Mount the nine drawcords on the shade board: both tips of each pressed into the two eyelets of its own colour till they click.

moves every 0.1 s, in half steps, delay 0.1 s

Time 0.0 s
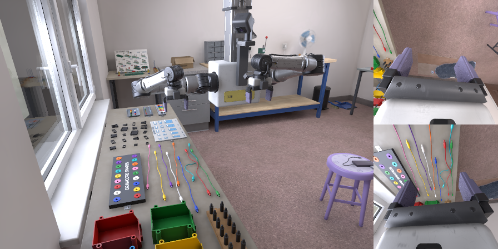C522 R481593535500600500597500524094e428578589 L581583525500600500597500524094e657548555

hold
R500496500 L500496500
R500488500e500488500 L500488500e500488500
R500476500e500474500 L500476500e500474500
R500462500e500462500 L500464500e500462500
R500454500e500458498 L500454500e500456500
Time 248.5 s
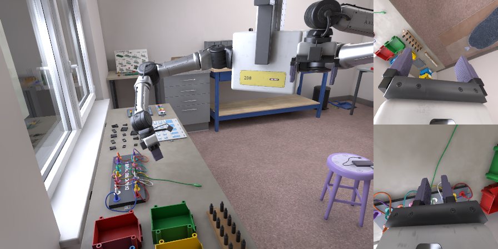C522 R462631479537592484527473408026e447551560 L589540425500600500587500450094e668514420

R547500476510520467500
R544502477510520467500
R545500475509520469500
R544500477509520469500
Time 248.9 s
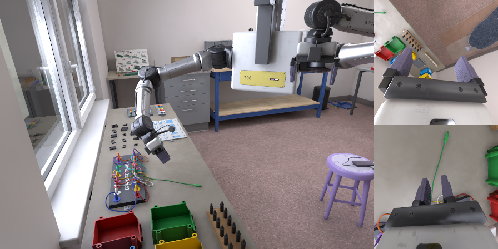C522 R472631475554582484508475403026e448556555 L589540425500600500587500450094e668514420

R547500476510520467500
R544502477510520467500
R540504478507520469500e510524484
R533508483509520469500
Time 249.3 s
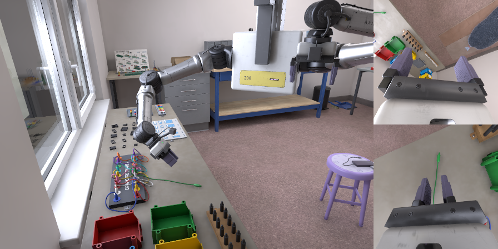C522 R481632470569569480489483402026e450561552 L589540425500600500587500450094e668514420

R526518485510520467500
R523532489510520467500
R516548493509520469500
R509556496507518471500e530566493
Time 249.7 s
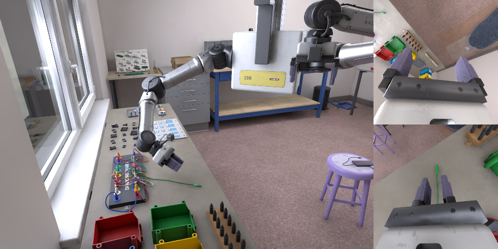C522 R486636467580554473472493404026e453568549 L589540425500600500587500450094e668514420

R504540499504512481500e525550500
Re512524503
hold
R496500499
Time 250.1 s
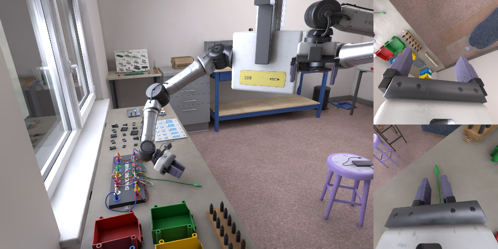C522 R487643467584545469465500406026e457577549 L589540425500600500587500450094e668514420

hold
R507502497
R540510489e511520498
R570520479e520532492
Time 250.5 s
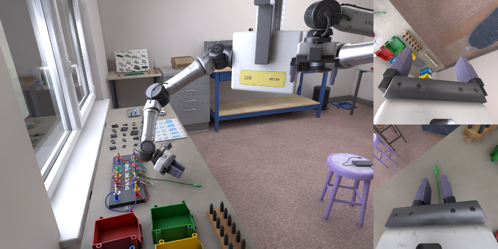C522 R488643466583545469465500406026e458577549 L589540425500600500587500450094e668514420

R582530476500502500500e524536485
R563534477e523528479
R534536487e521524480
R513534495500500500474e518520486
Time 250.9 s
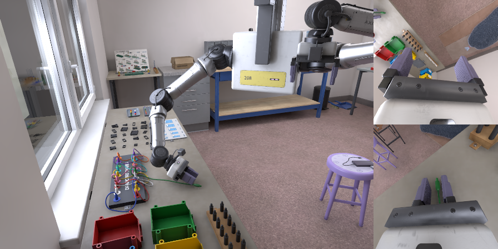C522 R502649461583545468465500406026e462584546 L589540425500600500587500450094e668514420

R504524499
hold
R500504500
hold
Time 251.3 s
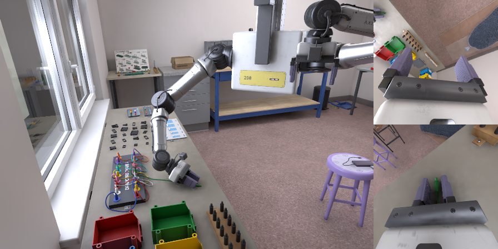C522 R503653461583545468464499407023e464587544 L589540425500600500587500450094e668514420

hold
hold
hold
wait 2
R501474502
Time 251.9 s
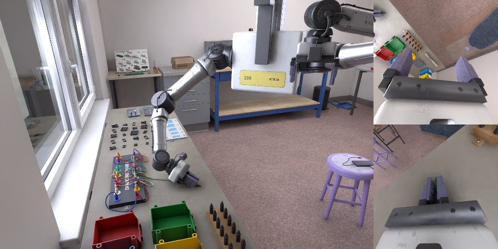C522 R502653461583545468464499407010e464587544 L589540425500600500587500450094e668514420

R500444502501500502500
R489426504501496515500
R475430509502492529500
R462436514502488535500
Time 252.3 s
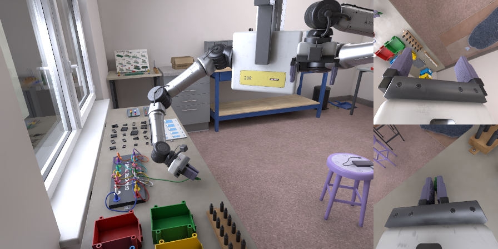C522 R501642462580551470466498406010e460581547 L589540425500600500587500450094e668514420

R448446521504488536500e461418509
R430454529504488538500
R414460534502490537500
R407470538502488537500
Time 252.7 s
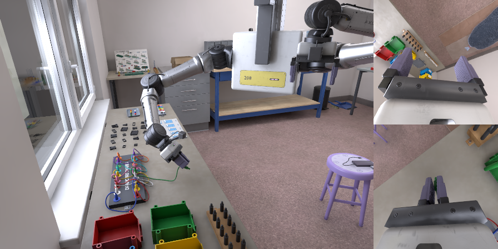C522 R490631466566571477475492404010e452565550 L589540425500600500587500450094e668514420

R404478542504488536500
R402484541504488538500
R400490541504490538500
R400496543504490538500e491466531
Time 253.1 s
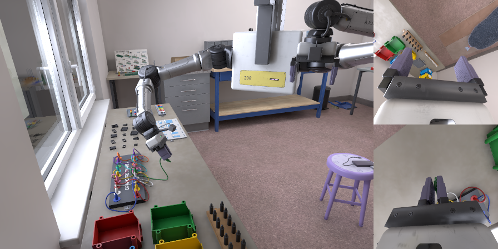C522 R470627475547587483486488402010e448555557 L589540425500600500587500450094e668514420

R400498541502490537500e492468527
R402498541502488537500e494474527
R402500541504488538500e496480526
R402500543504488538500e498484528
